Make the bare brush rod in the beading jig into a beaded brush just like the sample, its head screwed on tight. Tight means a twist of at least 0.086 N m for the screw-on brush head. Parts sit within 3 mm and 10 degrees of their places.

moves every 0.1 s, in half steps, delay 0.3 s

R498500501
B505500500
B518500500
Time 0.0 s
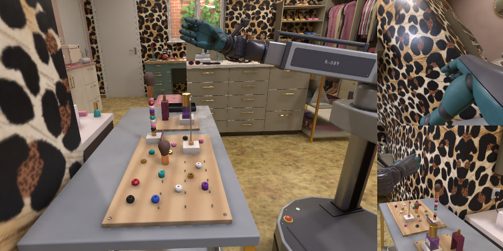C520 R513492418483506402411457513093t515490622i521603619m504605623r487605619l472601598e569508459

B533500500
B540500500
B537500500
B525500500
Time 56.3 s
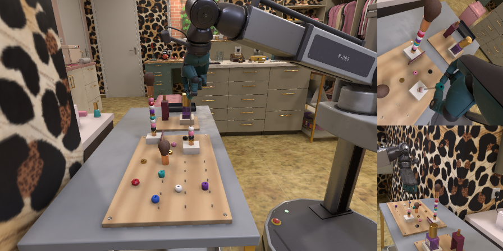C520 R504538407506596474480526594000t518533603i519562604m507532570r492529565l484531557e533489401

R498510501499500511500t499501499
R500518500496500522500t499500499i500497499
R502520501493500531500m500500501
R501516502491500534500t499503499i500495499l500500502
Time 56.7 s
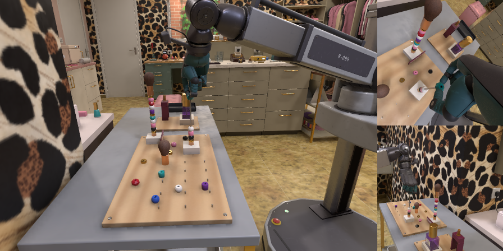C520 R503539407503597474479526594000t518533603i519562604m507532570r492529565l484531557e534490401

R501522502492500529500i501496499m500500502r499501499
R501532502494500523500m500501502r499501500l500500503
R499554502496500514500m500501503
R498568501t500502499i500497499m500500501
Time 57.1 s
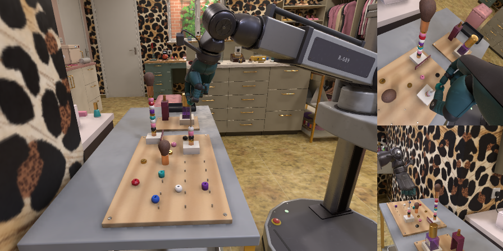C520 R503543407482594469473525593000t517533604i518561604m507532571r492529565l483531557e546496404

R498566501t500500499i500499499m500500499r500500499l501500500
R499550502t500499500i500501500m500499498l500500499
R499528502
Rt500499500i500501500
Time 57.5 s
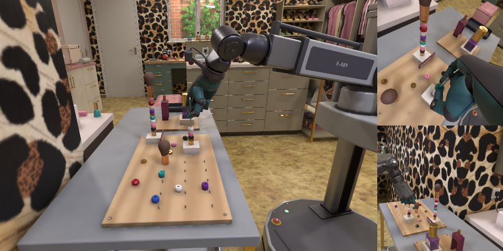C520 R503555406476592468472525593000t517533605i519561605m507533573r492530566l483531558e549507405

Rt500498500i500501500
Rt500496500i499503500
Rt500496500i499505501m500501505r500500503l501500504
Rm499502509r500500506l500500504
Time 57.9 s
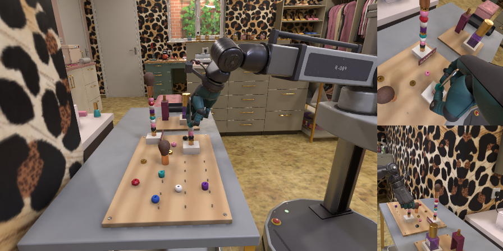C520 R503559407476592468472525593001t517531604i519562605m507532571r492529566l482531557e549510405

Rm499502510r500500506l500501509
R503496503m499503509r500500505l500501505
R514480506501496496500m500503506r500501503l500501503
R524458510504490493500m500501503r500501503l500501502
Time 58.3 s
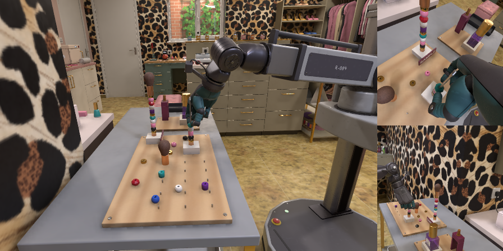C520 R503559407476592468472525593008t517528604i518567605m506533579r492529571l482531562e549510405

R527430513506484486500m500501502r499501503l500501502
R520412511508478483500m500501502r499501504l500501505
R504412507507476481500
R488424502505476482500l500500502
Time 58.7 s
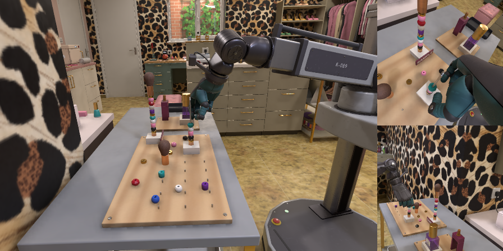C520 R507550408483594469467525591009t517527604i518568606m506536585r492530575l482532566e551502406

R472446498506480484500l500500502
R460468493505484488500l500500501
R445490489505484488500
R431508485504482486500
